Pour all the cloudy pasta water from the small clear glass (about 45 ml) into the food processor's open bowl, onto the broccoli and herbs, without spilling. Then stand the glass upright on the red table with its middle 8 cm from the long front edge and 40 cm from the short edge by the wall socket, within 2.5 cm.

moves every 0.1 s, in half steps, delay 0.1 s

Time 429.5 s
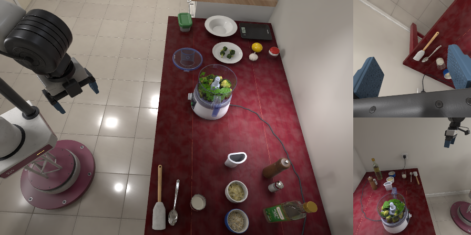C560 R436626337500600500574500567094e285539360

hold
R507506498
R518516494
R537532486498500499500
R554548479497500498500
R569564473495500496500
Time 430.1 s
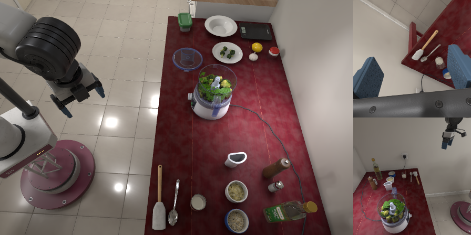C560 R441630335501600499574500567094e290540359

R576570468492500494500
R580574466490500490500
R583576466489500489500
R581576465485500486500
R582576463484500485500
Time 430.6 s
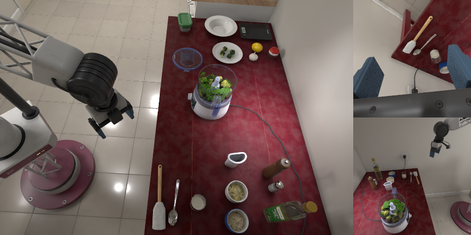C560 R462649327507599492574500567094e312543355

R581578465483500486500
R580578463483500486500
R580576463482500484500
R578580462482500484500
R578580462482500484500
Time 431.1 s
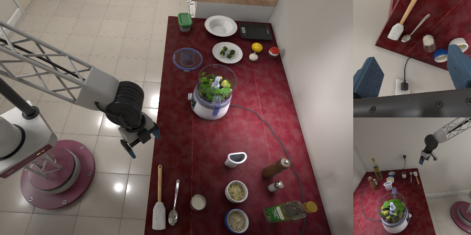C560 R483669318520595478575500567094e333550352

R575580462482500484500
R574582461484500485500
R571582462485498486500
R569584460487498487500
R566586461489500489500
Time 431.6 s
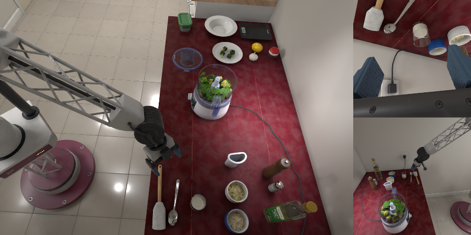C560 R502690309531589465574500567094e355560348

R562590463491500493500
R558588462494500495500
R548582464
R537570468
R527554478
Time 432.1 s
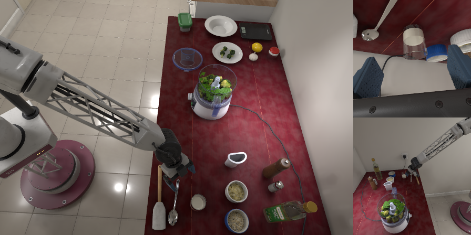C560 R517713299535585461575500567094e375575343

R517538485
R507518491
R502508497
hold
R500500500
hold
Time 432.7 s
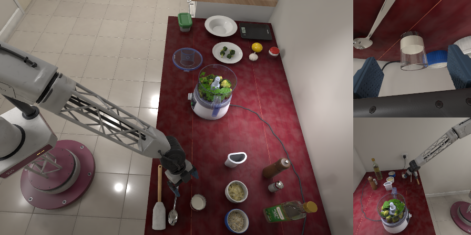C560 R520719297535585461574500567094e381581340

R501502498
R505510491
R509520482
R518536471
R527548463
R532556459
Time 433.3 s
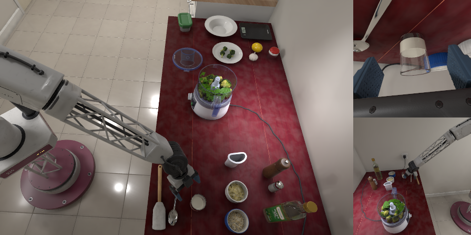C560 R523725292535585461574500567094e385584338

R532550462
R525542469
R519530476
R512518484
R509510492
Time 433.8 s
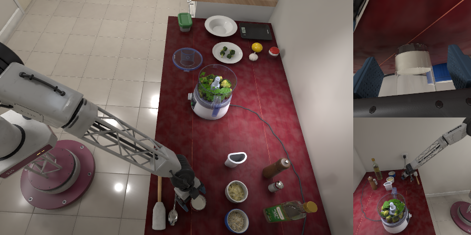C560 R530736284535585461575500567094e394594333

R505504497
hold
R500500500500500500460
R500500500500500500460
R500500500500500500460
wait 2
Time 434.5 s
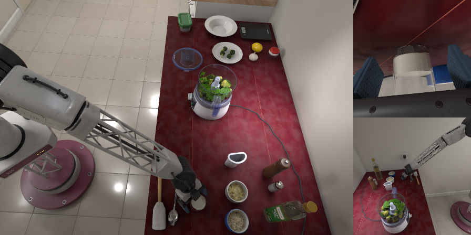C560 R531737283535585461575500567093e395595332

R500500500500500500460
R500500500500500500460
R500500500500500500490
R500500500500500500490
R500500500500500500490
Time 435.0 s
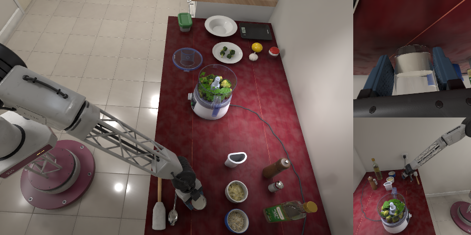C560 R531737283535585461575500567057e395595332

hold
hold
hold
hold
R499490502
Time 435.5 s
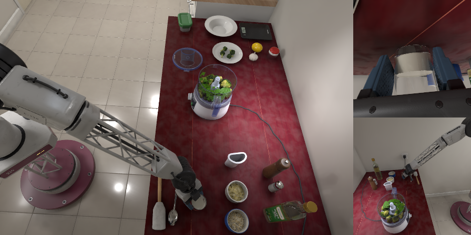C560 R531737283535585461575500567057e395595332

R499476502
R500454503
R502440507
R503420515
R503406525
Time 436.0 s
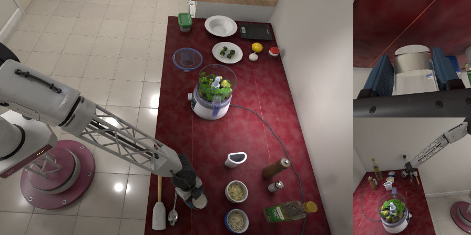C560 R531729284535585461574500567057e392591333

R506396538498502499500
R507400549500504500500
R510404561500506500500
R511408570500508500500
R514414577500512500500
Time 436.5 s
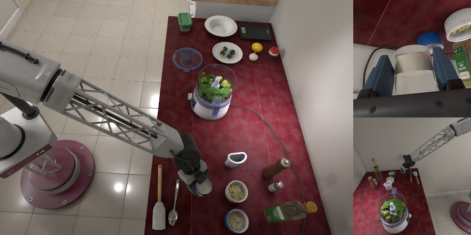C560 R532704295534585460576500565057e384580340

R513420584500514500500
R514432590500516500500
R516434594498516499500
R515442598500518500500
R515446601500518500500
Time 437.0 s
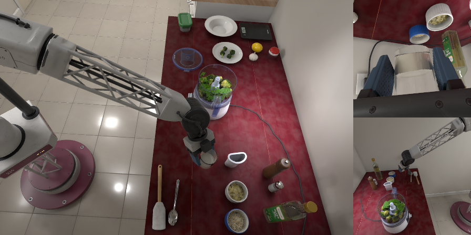C560 R535685317529585456584500555057e380575351

R515454604502518501500
R516460606506520502500
R516466609511520506500
R516468612515518507500
R515474614519518508500
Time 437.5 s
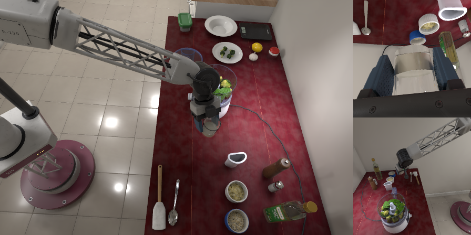C560 R538673344519587455592500539057e382575363

R517480615522518507500
R517484615527516508500
R517488618529514508500
R517490618532512507500
R517496620533510506500
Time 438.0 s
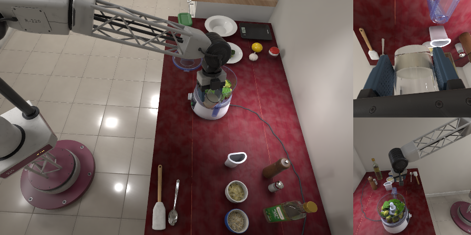C560 R542668374507596472597500525057e388579372

R519500619533508506500
R519502619533506506500
R516506612532504505500
R516508606530500503500
R514510590525500504500
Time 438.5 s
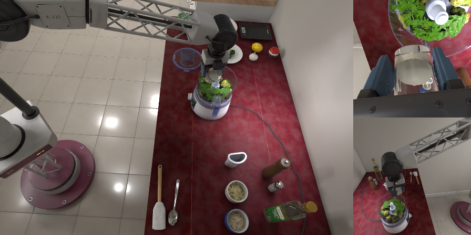C560 R545668405500600501598500518057e395585379

R513510571520500503500
R509506550514500501500
R507504533510500500500
R503502515
R502502504
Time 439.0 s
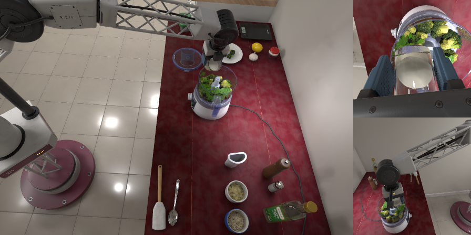C560 R548670423497599517598500518057e399589384

hold
hold
hold
hold
hold
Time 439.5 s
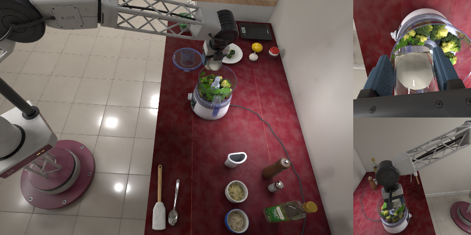C560 R548670423497598517598500518057e399589384

hold
hold
hold
R500496500506500502500
R499496502513500503500
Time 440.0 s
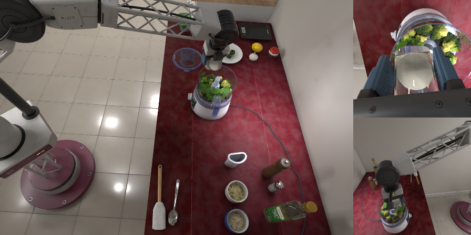C560 R548670423497598517598500518057e399589384

R500494500523500503500
R500494503532500505500
R500496500536500506500
R500498500538500507500
R500496500538500507500
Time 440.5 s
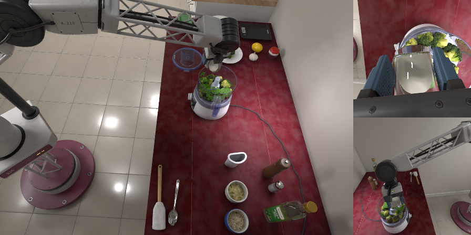C560 R548670424493592538598500518057e400590380

R499498504539500508500
R499498504541500506500
R498500506539500505500
R499498504538500507500
R500496500539500508500
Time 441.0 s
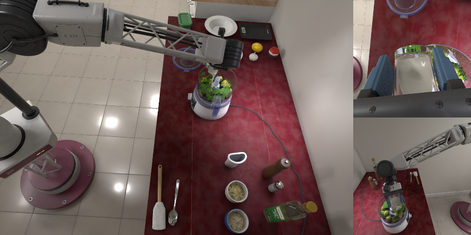C560 R547669425488573567598500518057e403593374

R502492494541500506500
R502488491539500505500
R501486486538500507500
R502486481539500508500
R505486481538500507500
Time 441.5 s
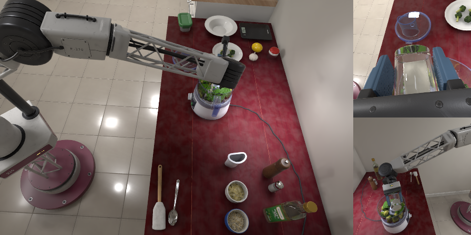C560 R548667424484546587598500518057e407597369

R504486482536500506500
R501488486529500505500
R501494488520500503500
hold
R501500498504500501500
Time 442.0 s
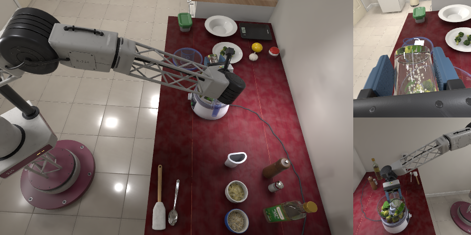C560 R548664420482519596598500518057e411601365

hold
R500500500
hold
hold
hold
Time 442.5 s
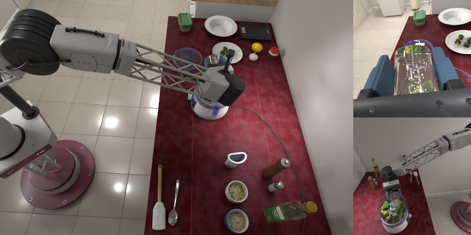C560 R549664419482517597598500518057e411601365

R500500500494500498500
R500502500487500497500
R500502500477500497500
R500506497468500495500
R499504494464500494500
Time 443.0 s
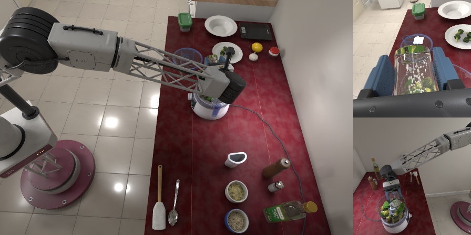C560 R549665420482526595598500518057e410600366

R498504493462500493500
R494502488462500493500
R490500480462500493500
R483498466462500493500
R473494453462500493500
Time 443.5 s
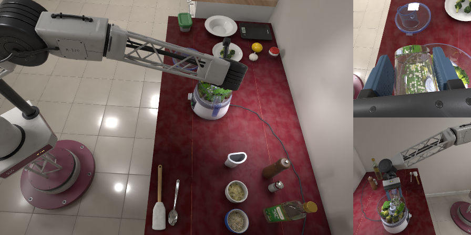C560 R548666417485557581598500518057e405594367

R461490436461500492500
R454492423459500494500
R448492411461500495500
R443498404461500495500
R440504402461500495500
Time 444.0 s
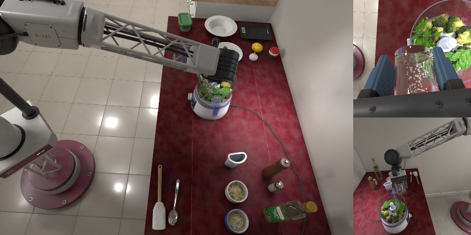C560 R538665399490582557598500518057e392582365

R440510402461498495500
R439518399461498495500
R439526399461500495500
R441536403462500493500
R445544408462500493500
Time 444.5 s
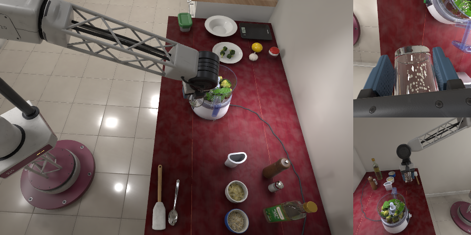C560 R523669373495596526598500518057e377571360

R447554412459500494500
R451566416459500494500
R455578424461500495500
R459584432461500495500
R464594442461500495500
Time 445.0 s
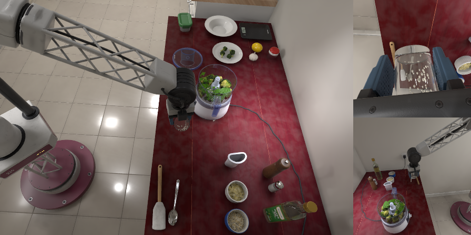C560 R511684351502600492598499519057e368567358

R471596449462500493500
R476602459462500493500
R480606467464500494500e538532510
R486610476468500495500
R489608481475500496500
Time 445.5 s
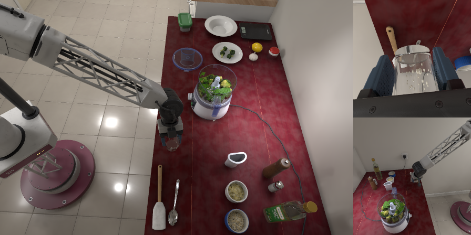C560 R504709338508591460598500519057e373573359

R493598489484500498500
R495582496491500498500
R497560500
R498546499
R500530500
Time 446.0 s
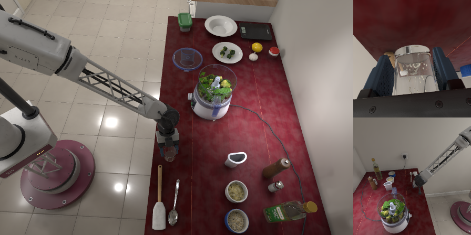C560 R502732335510585448598500519057e383583360

R499520502
R499508502
hold
hold
R500500500498500499537
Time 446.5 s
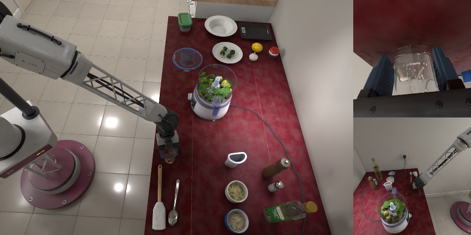C560 R502737335510585448598500519057e385585360

hold
hold
hold
hold
hold
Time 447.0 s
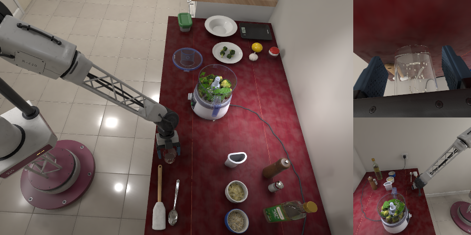C560 R502737335510585448598500519087e385585361

hold
R498492506
R497482513
R496462525
R495448532
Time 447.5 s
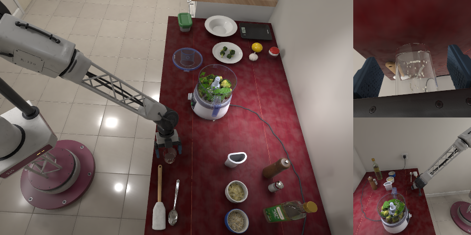C560 R502735336511585448598499519094e384584361

R495428539
R492418542
R494406543
R493410538
R494416531
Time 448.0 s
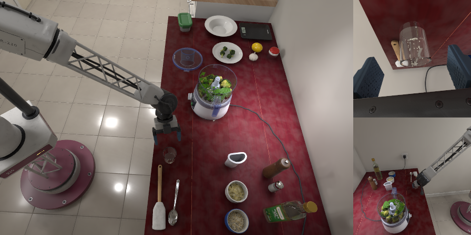C560 R500716346511585448598499519094e373575365

R496432525
R498448516
R498468509
R499484504
hold
